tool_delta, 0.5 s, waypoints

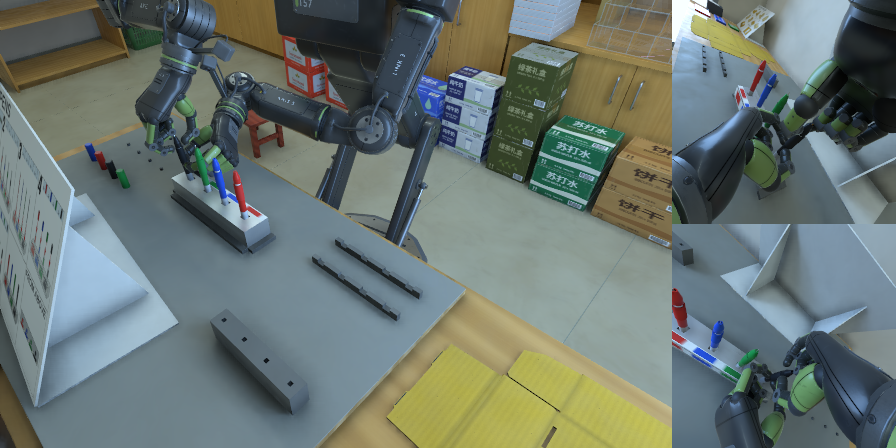R -297 420 692, 3 100 4, -66 5 -75, 7, tips 17 31 107, 18 62 108, 6 44 67, -10 41 60, -22 41 54. L -298 464 690, -74 39 -55, -60 0 80, 0, tips 19 -35 106, 23 -55 108, 6 -45 62, -10 -43 55, -22 -42 51. Base. Camera 1361, -2 66 75, 100 3 0

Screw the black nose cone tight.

R500501500501500406501t501500500i500500500m500500507r500500503l500499504 L500500500500500500500t500489494i498511492m500500500r500500500l501501501 B500500500
